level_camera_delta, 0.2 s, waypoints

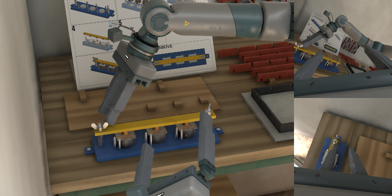R -101 662 950, -46 87 -18, -37 -1 93, 35. L 46 550 717, 11 -14 98, 75 -64 -17, 128. Base. Camera 740, -1 54 84, 100 1 0

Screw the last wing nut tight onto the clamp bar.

R490500474500497500501 L499500499500500501500 B499500500
